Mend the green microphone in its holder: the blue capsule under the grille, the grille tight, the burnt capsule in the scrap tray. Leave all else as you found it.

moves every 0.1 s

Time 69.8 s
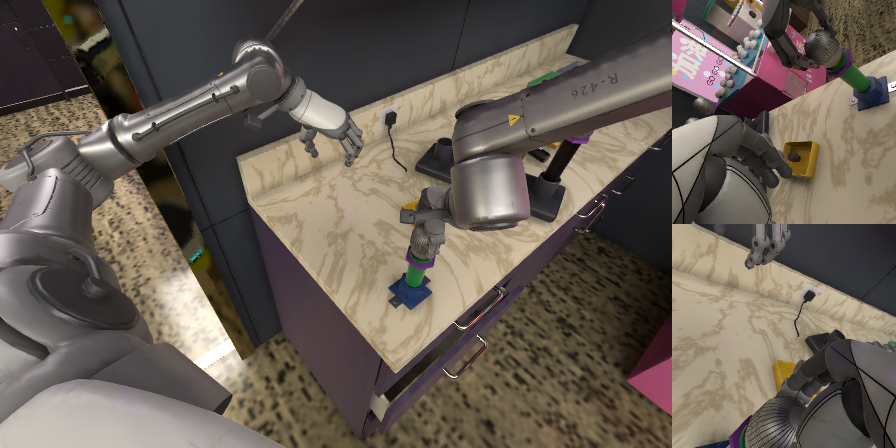C547 R541614347500600500505500600046t514520634i525582635m507582635r489575631e584498285 L497603396508595530402502521060t512487634i525411635m506411635r489411631e399576341

Rt502534490i498478495
Rt502535490
R501501499t502535490
R501503499t502535490
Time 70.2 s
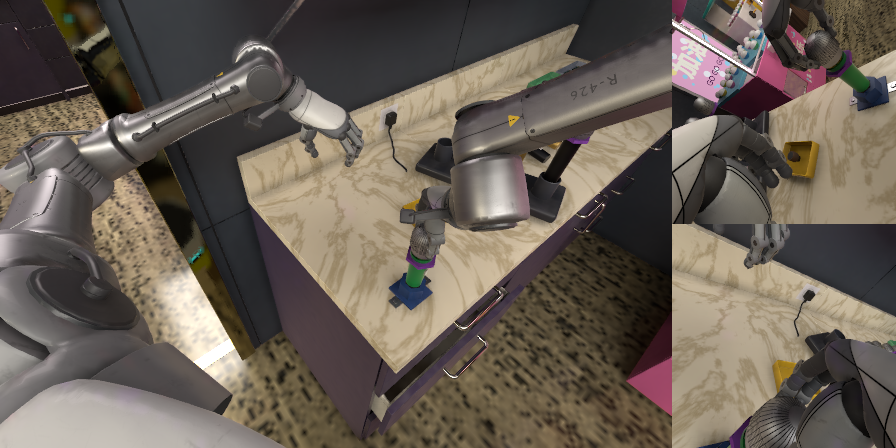C547 R541615347500600500505500600046t514520634i525582635m507582635r489575631e584499286 L497603396508595530402502521060t512487634i525411635m506411635r489411631e399576341

R501503499t501534490
R500502499t501534490
R500501499500505500500t501534490
R500501498500513500500t501534490e489502506
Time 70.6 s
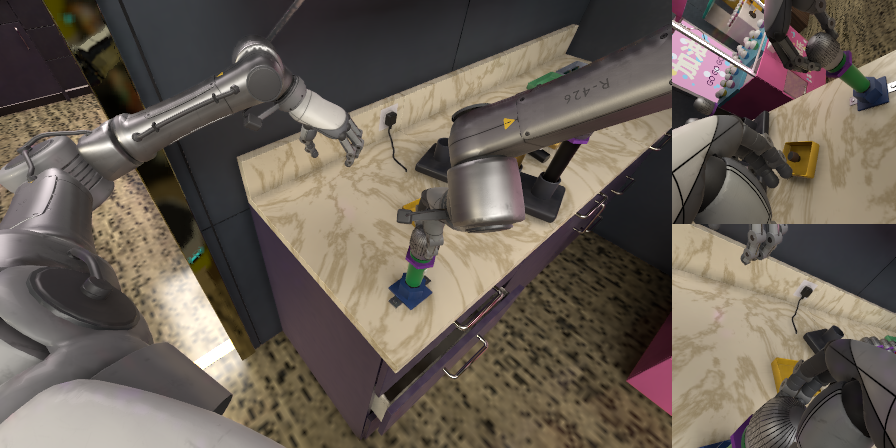C547 R541616348500600500510500599046t514520634i525581635m507582635r489575631e584500287 L497603396508595530402502521060t512487634i525411635m506411635r489411631e399577341

R500501498500528500500t501534490
R500501499500543500500t501534490
R500501499500551500500t501534490m500487497e465512515
R500501499500553500500t501534490i498479495
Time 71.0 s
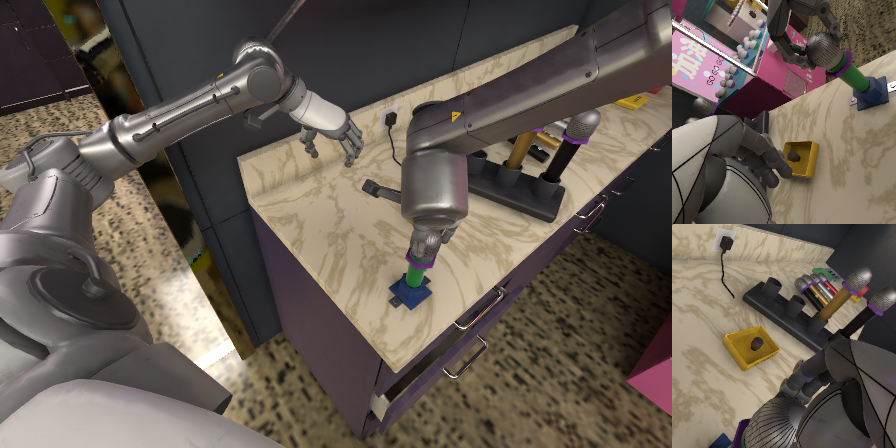C547 R541616348499600500566500575046t514520634i525581635m507582635r489575631e574502291 L497604396508595530402502521060t512487634i525411635m506411635r489411631e399577341

R500500498500553499500t501534490
R500501498500553499500t501534490
R501501498500554500500t501534490
R500500499500554500500t501534490e492539515
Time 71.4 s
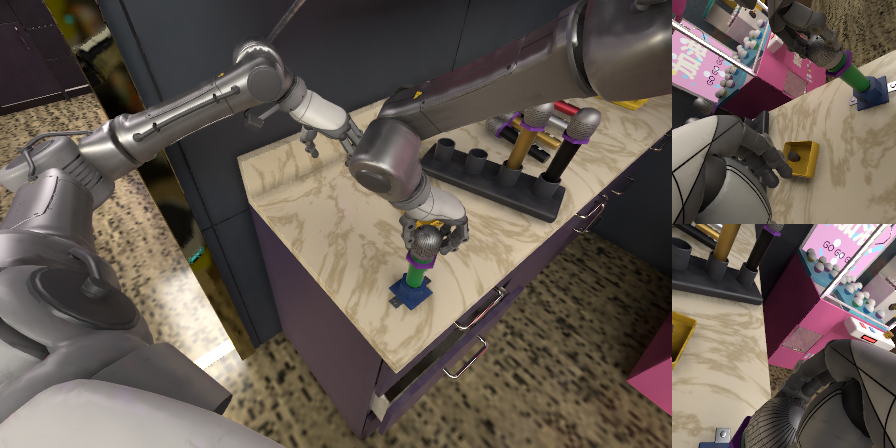C547 R542616348500600501600500506046t514520634i525581635m507582636r489575631e564511296 L497604396508595530402502521060t512487634i525411635m506411635r489411631e400577341

R500501498499553500500t501533490
R501501498500553500500t501533490
R501500498500553500500t501533490
R500500498500553500500t501533490
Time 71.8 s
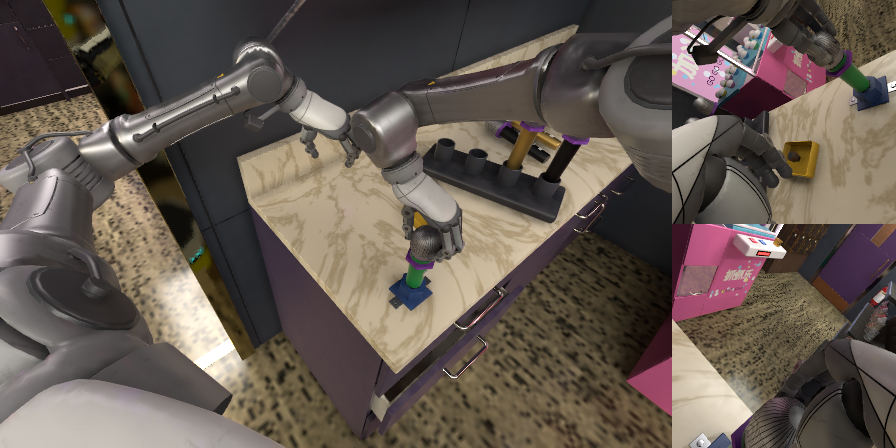C547 R541616348500600500575500434046t514520634i525581635m507582636r489575631e563526301 L497604396508595530402502521060t512487634i525411635m506411635r489411631e399577341

R501500498500553501500t501534490e505534506
R501500498500553501500t501533490
R500500498500553500500t501534490
R500500497500553500500t501533490
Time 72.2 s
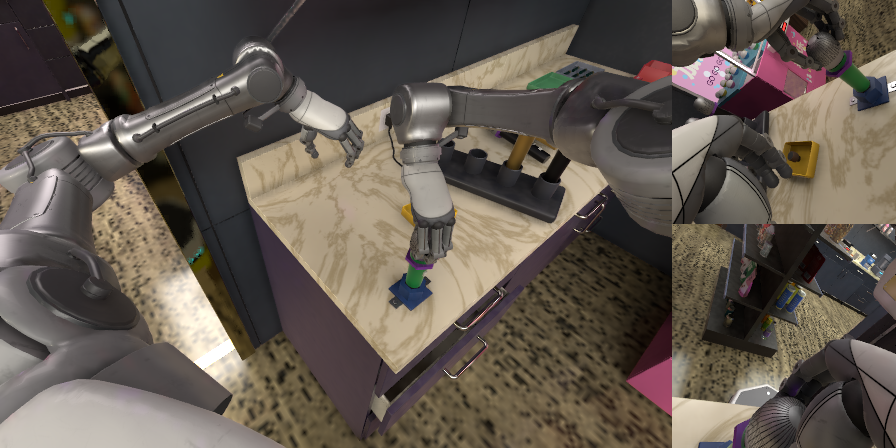C547 R541616348501600500507500400046t514520634i526581635m507582636r489575631e569538302 L497604396508595530402502521060t512487634i525411635m506411635r489411631e399577341

R500500498501554500500t501533490
R501500498501554501500t501533491
R501500498500553501500t501534491
R501500498500553501500t501534490
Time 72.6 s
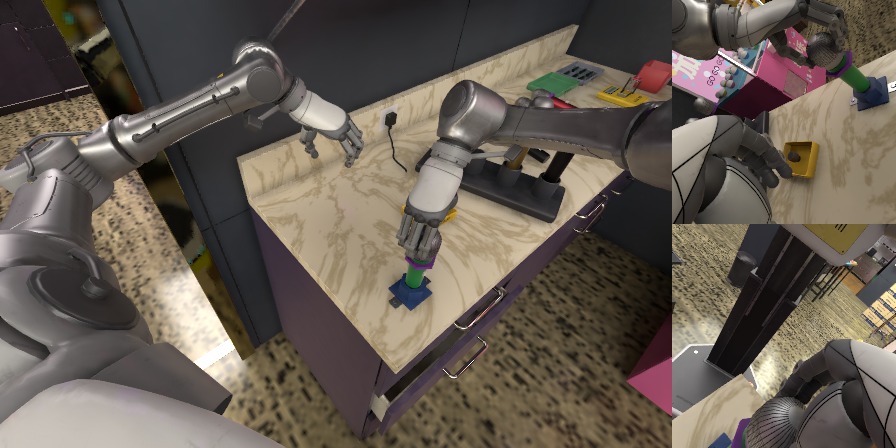C547 R541616348501600500435500424046t514520634i526581635m507582636r489575631e586540298 L497604396508595530402502521060t512487634i525411635m506411635r489411631e399577341

R500500498501553501500t501533491
R500500498501553501500t501533491i498480495
R500500498501554501500t501533491
R500500498501553501500t501533491
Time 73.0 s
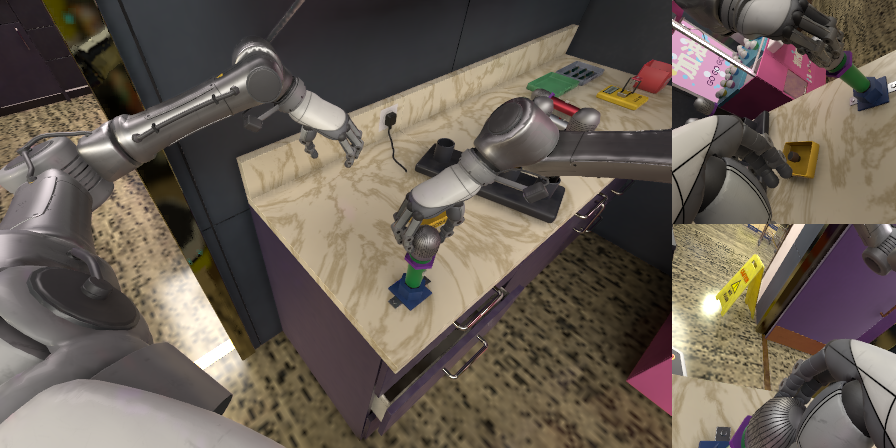C547 R541616348501600500400501492046t514520634i526581635m507582636r489575631e606535288 L496604396508595530402502521060t512487634i525411635m506411635r489411631e399577341

R501500498501538501500t501533491
R501500498500517501500t501533491m499488497
Rt501533491
Rt501533491
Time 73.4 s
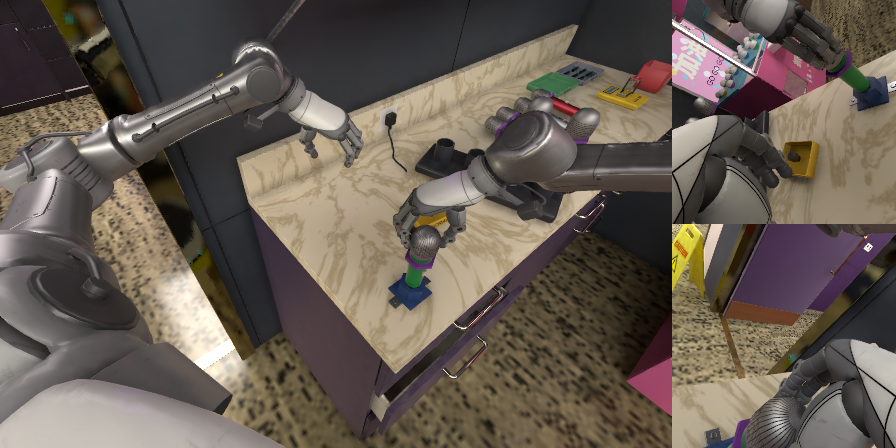C547 R541616348500600499401500516046t514520634i526581635m507582636r489575631e612531283 L496604396508595530402502521060t512487634i525411635m506411635r489411631e399577341

Rt501530492i497482496m500489497
Rt500514498i499492499m500495499
R500500498t500499500i501500500m500500501
Ri501500500m500501500r500501500
R500500498500499500500i500501500
R500500498500496500500t500501500m500501500r500502500
